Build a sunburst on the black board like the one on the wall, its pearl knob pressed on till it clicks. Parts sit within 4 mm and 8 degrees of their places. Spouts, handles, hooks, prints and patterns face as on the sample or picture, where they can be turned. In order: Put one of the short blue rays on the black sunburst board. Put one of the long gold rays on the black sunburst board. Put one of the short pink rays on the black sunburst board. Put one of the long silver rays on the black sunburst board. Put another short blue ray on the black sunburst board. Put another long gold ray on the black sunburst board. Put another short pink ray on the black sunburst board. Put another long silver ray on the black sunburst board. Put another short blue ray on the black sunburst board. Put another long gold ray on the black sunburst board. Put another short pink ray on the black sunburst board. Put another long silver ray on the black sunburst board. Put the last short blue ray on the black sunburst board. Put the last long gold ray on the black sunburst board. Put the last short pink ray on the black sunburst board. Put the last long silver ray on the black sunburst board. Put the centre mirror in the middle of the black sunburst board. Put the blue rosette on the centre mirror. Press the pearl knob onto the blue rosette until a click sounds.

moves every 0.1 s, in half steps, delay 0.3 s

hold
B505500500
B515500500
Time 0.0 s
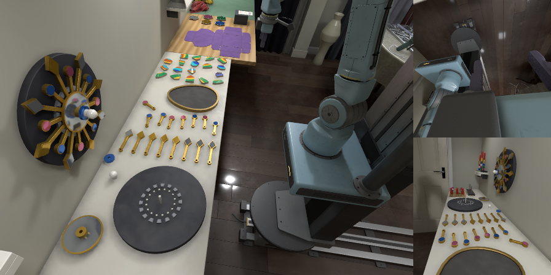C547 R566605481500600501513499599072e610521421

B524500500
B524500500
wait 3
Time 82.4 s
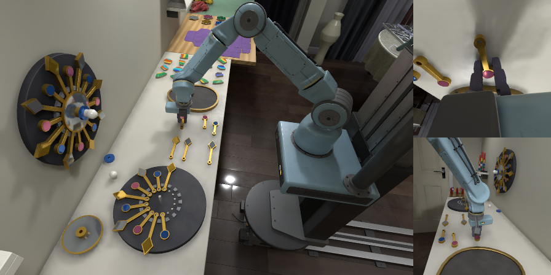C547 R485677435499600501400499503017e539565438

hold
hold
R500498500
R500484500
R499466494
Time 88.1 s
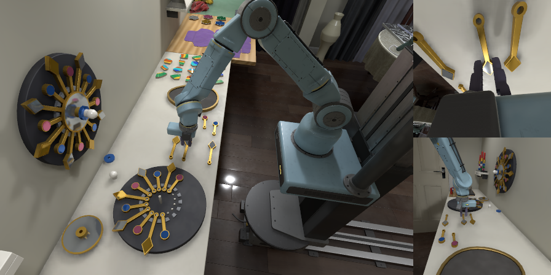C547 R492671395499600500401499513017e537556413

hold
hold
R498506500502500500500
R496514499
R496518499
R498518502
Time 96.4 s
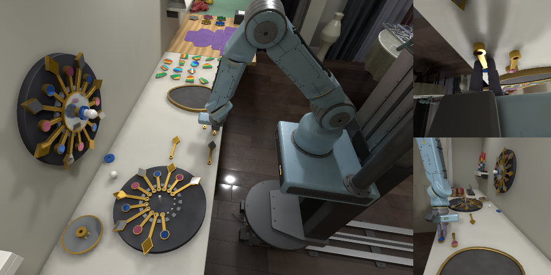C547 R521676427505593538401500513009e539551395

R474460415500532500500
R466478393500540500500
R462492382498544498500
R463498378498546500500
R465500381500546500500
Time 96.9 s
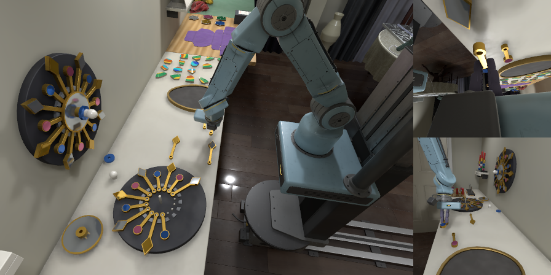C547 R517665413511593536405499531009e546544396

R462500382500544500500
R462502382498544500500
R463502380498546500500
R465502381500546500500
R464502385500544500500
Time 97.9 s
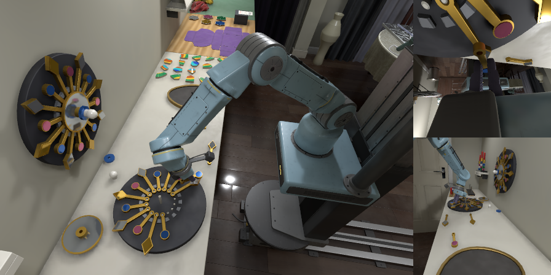C547 R497665349534593515459500591009e535563370

R493514484
R497512495500502500500
hold
R500502500
hold
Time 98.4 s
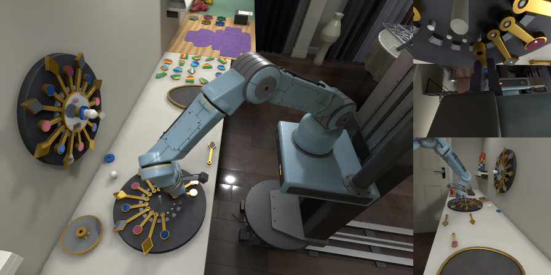C547 R493668337536593509475500597009e532572363

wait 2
R500504502
R500508502500502502500
R500514500
R500516500
R500514500
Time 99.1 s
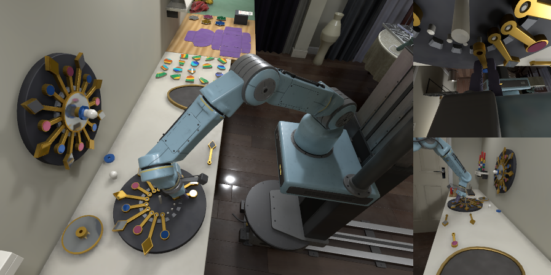C547 R493669337536593509475500597009e532573363

R500508500
R500504500
hold
hold
R500504500498500500510
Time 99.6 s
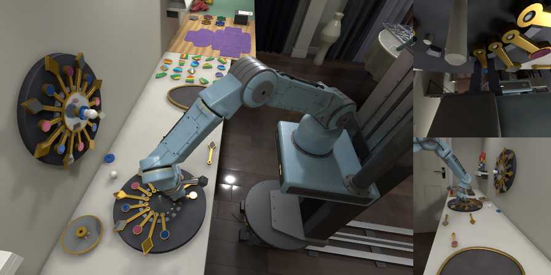C547 R493672337535593509476500597009e531574363

R500504500498500500508
hold
hold
R502496500
R503486496
R500476502498496502500
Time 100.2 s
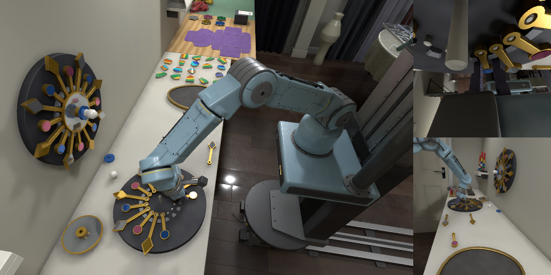C547 R493672337536593508476501597017e531575363

R495470515495490503500
R489470545491476506500
R480480578484458511500
R475488605479444514500
R472494619478436516500
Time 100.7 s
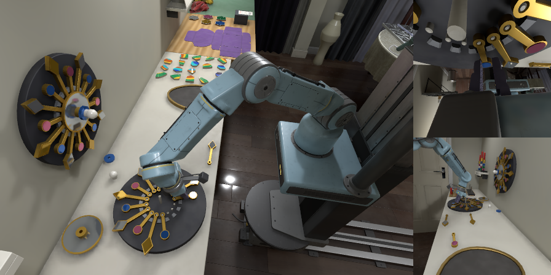C547 R493668339534594508473502596017e532571364

R471498625480430518500
R471500625482430519500
R469502624486432520500
R470508620488434520500
R476516599493442517500
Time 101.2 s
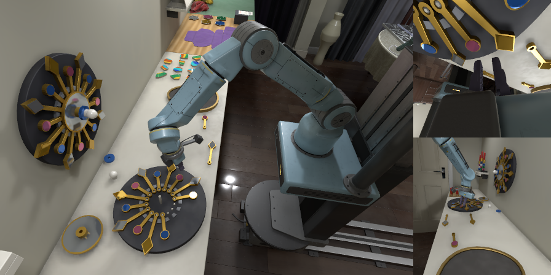C547 R486665366518598505427510568017e533561386

R483526574495456513500
R489530545498474508500
R496528522499488504500
R499518506
R500510500
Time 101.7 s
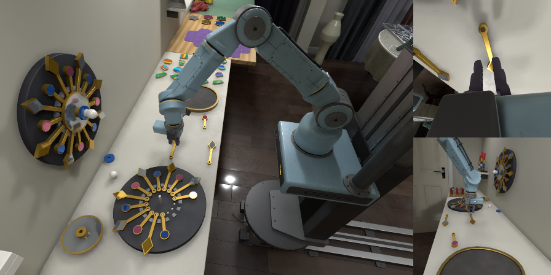C547 R480667393502600501402502521017e534560410

R500506500
hold
hold
hold
R498506500
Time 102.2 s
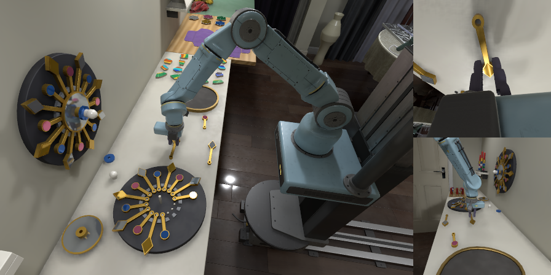C547 R479673397499600501401499512017e532562412

R498514500
R498518500
R498518500
R500512500
R500508500500500500483
hold
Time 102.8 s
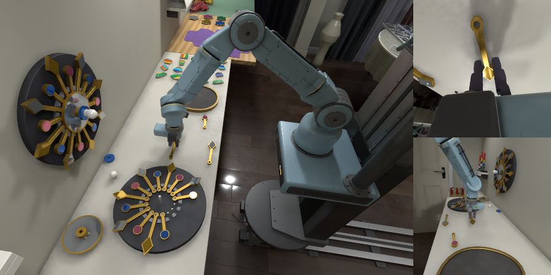C547 R479675397499600501401499513017e531564412

hold
hold
hold
hold
R500496500
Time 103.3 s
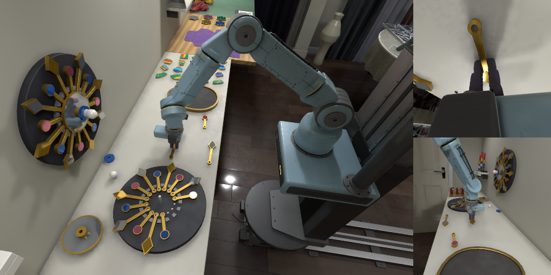C547 R478677397499600501401499513009e530565412

R500482500
R501466494500504500500
R508450469500520500500
R516444438500540500500
R525456407500560500500
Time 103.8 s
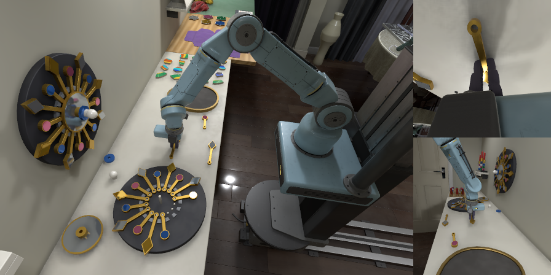C547 R478676397499600501401499513009e531564412

R530476388500574500500
R534490378500580498500
R537496373500584498500
R535500376500582500500
R533502374500582500500
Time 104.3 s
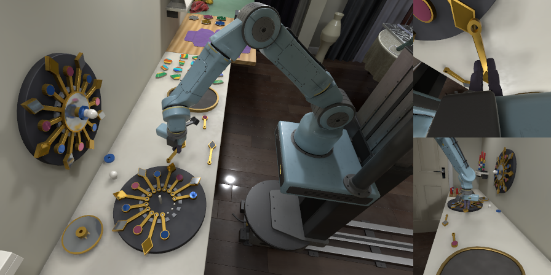C547 R483665379499600500415499552009e537555397

R533504376500582500500
R532506388500576500500
R526510409500562500500
R520514431500546500500
R512518460500528500500
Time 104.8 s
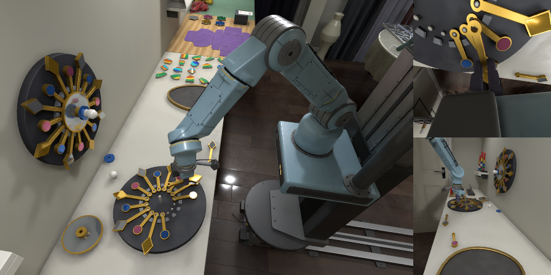C547 R493665345500600501476499597009e543554368

R505516483500512500500
R501512496
hold
R500502500
hold
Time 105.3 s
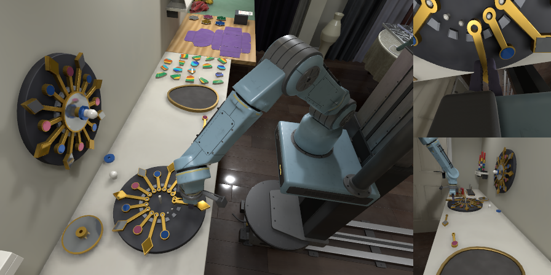C547 R498668329499600501513499599009e547558353

hold
R500504500498502502500
R500510500
R500516500
R498518500500502500500
R498514500
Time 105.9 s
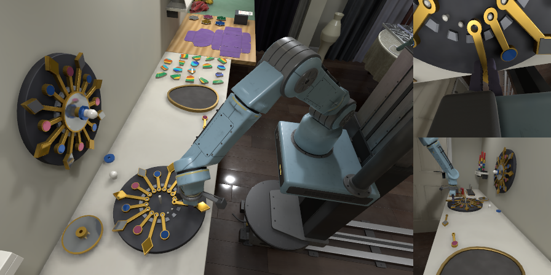C547 R497670329499600500514500599009e547558353

R500508500
hold
hold
R502506500500500500510
R502506500500500500508
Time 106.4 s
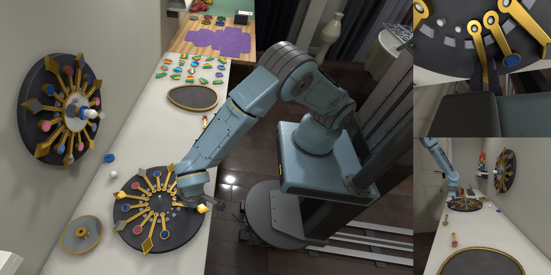C547 R497673329499600500515500599009e545561353

hold
hold
R500498500
R498488498
R499476504500496502500
R503466517498490502500
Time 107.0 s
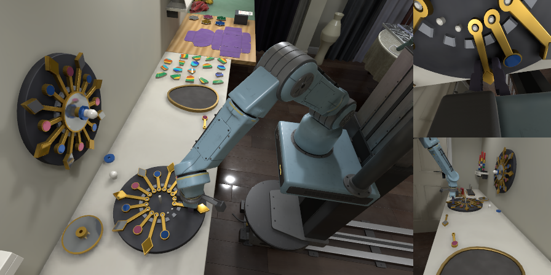C547 R497673328499600500515500599016e545561352

R505468546498478500500
R510474585498462500500
R512486613496450501500
R514494625496446501500
R514498633495442503500
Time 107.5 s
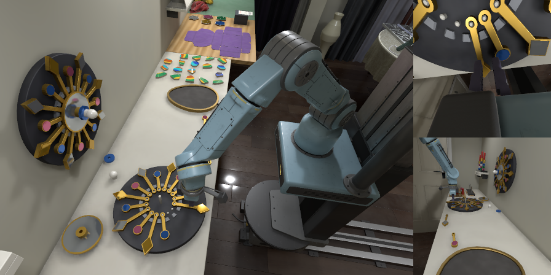C547 R498667333499600499507501600017e547555358

R516498634495440503500
R516498634495440503500
R514500633495440503500
R515500631495442505500
R515500629495444505500
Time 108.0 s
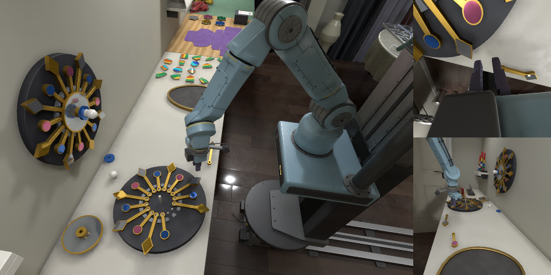C547 R502665366498600495457504590017e545547387

R515500627497444505500
R515500629497444505500
R514502625495444507500
R513506629495444507500
R515512617496450507500
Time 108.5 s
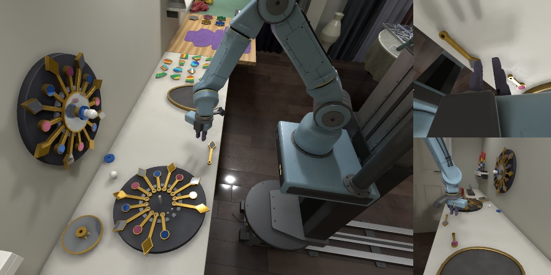C547 R506665402499599490416504554017e548546420

R512522594497458505500
R508528565497470504500
R504528531500486502500
R502522511
R500514500500498500500
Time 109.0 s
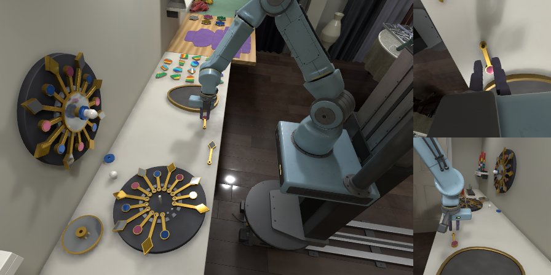C547 R510667433499599486400500509017e558552449

R500508500
R500502500
hold
hold
R498508498
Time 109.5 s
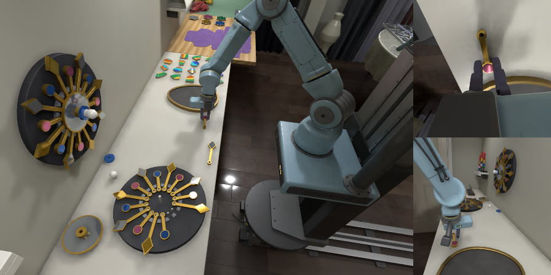C547 R510673437499599485400499502017e558556453

R498514498
R498518498
R498518500
R498514500
R498508500502500500483
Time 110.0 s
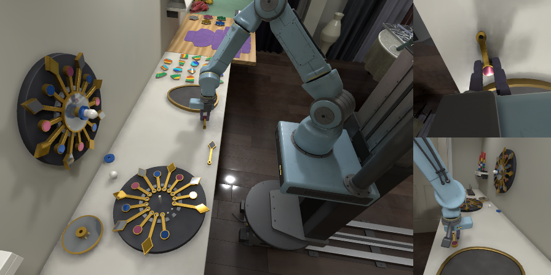C547 R510674437499599485400499502017e556557453

hold
hold
hold
hold
hold
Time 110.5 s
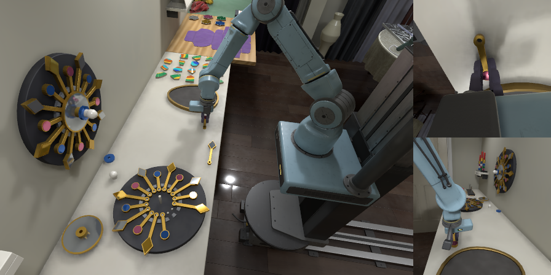C547 R510677436499599486400499502010e554559453

R500498500
R500482498
R500464492498504500500
R494450466498518500500
R489446435500534500500
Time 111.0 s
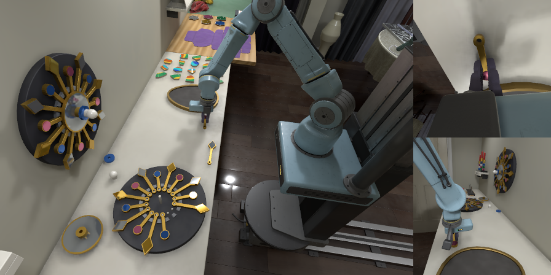C547 R510677436499599486400499502009e554559453

R481458400500550500500
R479476380500562500500
R479492380500562500500
R480498386500558500500
R481500392500558500500
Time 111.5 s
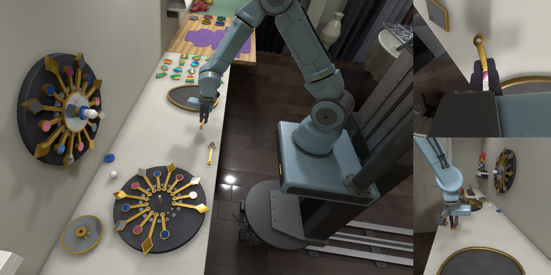C547 R508665423495599486403499525009e556549441

R483502393500556500500
R484500397500554500500
R482500396500554500500
R482500396500552500500e496506397
R482500395500554500500e499510400
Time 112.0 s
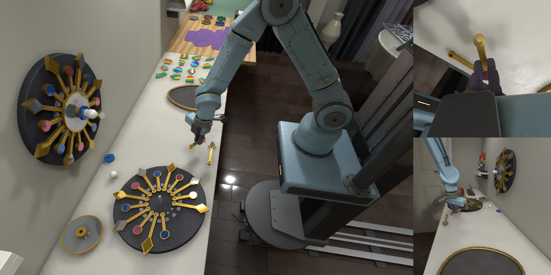C547 R502665390487599490435499576009e548544410

R483500393500556500500e505514391
R481500390500556500500e511518384
R482500386500560500500e516526381
R479500378500564500500
R480504376500564500500
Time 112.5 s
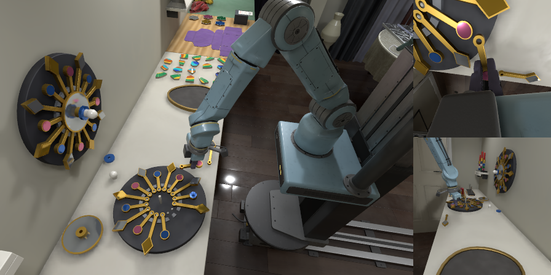C547 R497664361484599498480499598009e547546380

R481506380500560500500
R485510401500550502500
R489514424500538502500
R492516460498522500500
R496516481498510500500
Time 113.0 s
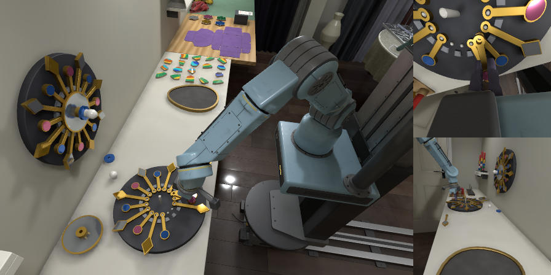C547 R492665333485599506532499595009e552556349

R499510496500504500500
R500506498
hold
hold
hold
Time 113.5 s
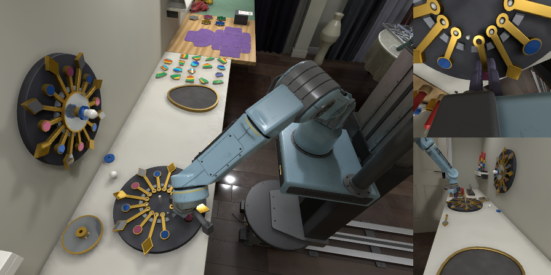C547 R490669322486599508551500586009e553564339

R498504502
R498510502
R498514502500502500500
R500516500
R500516500
R500518500
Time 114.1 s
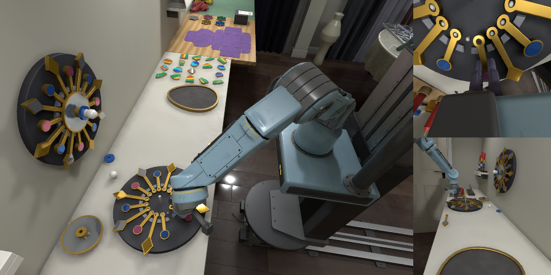C547 R490669322486599508551500586009e553565339

hold
hold
R500504500500500500510
R500504500498500500508
hold
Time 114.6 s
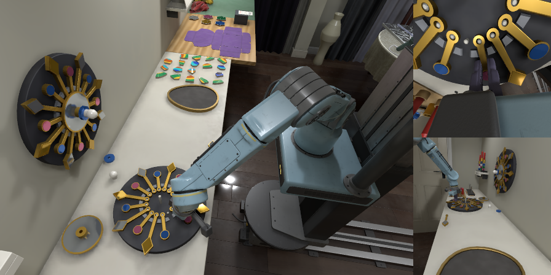C547 R490672322486599509552500586009e552566338

hold
R500496500
R498488498
R500476502502494500500
R506468513504486499500
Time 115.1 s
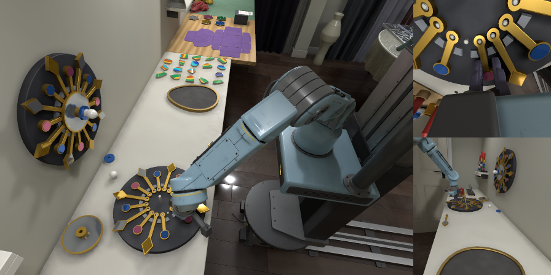C547 R489673322486599508552500586017e551566339

R515470536507472495500
R524476562512452490500
R530486584515434487500
R536494595518424483500
R539498600518422481500
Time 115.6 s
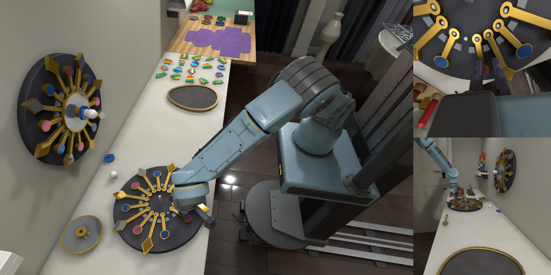C547 R490667324487599509545498589017e553561342

R540498598516422479500
R539498602514422478500
R539500600513422476500
R539502600513420474500
R539500600511422474500
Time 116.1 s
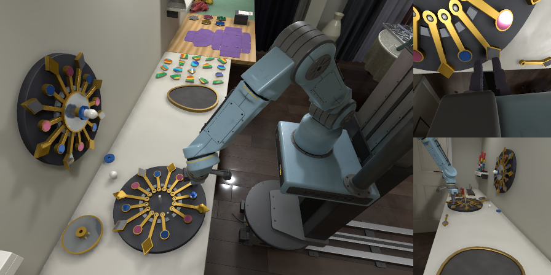C547 R501665350493598518473481594017e551551358

R540504598509424473500
R537508593509428473500
R531516582507438475500
R522524562506452481500
R515526538502472488500
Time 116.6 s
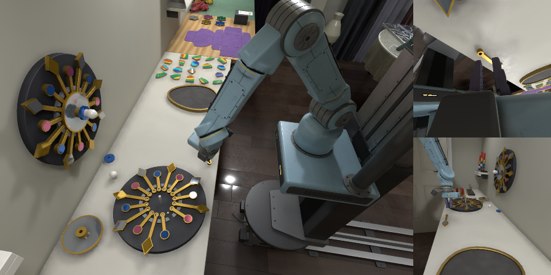C547 R511665377500597526414487549017e550545374

R507524516501488494500
R501516504
R500510500
hold
R500502500
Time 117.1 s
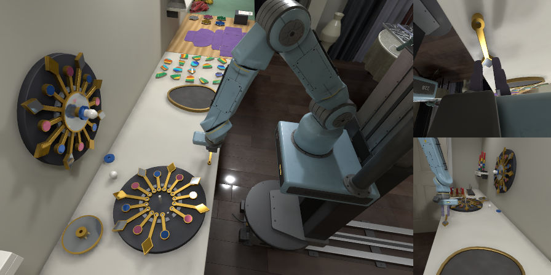C547 R517671391504595531401500513017e545547381

hold
hold
hold
R500508502
R497514504
R497518504
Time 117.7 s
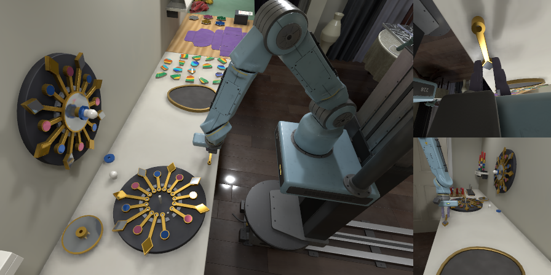C547 R517672391504595531401500513017e544548380

R497518504500500502500
R500514502
R500506500500500500483
R500502500
hold
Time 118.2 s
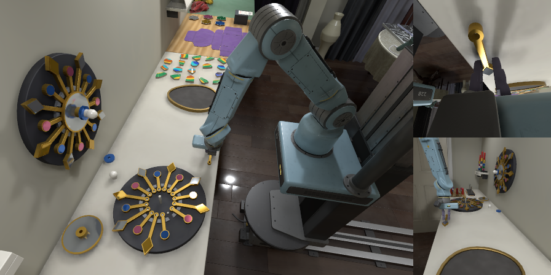C547 R516676392503595531401499513017e542551379

hold
hold
hold
R500498500
R500484498
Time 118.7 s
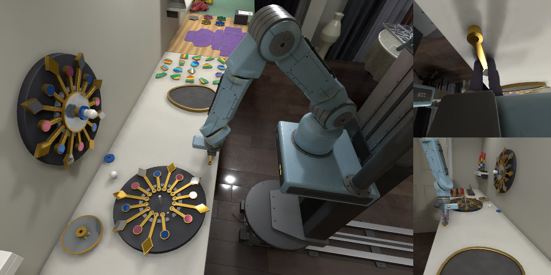C547 R516677392503595531401499513009e542552379

R497466493500504500500
R489452471500526500500
R478448445500548500500
R469460418500566500500
R465476401500580500500
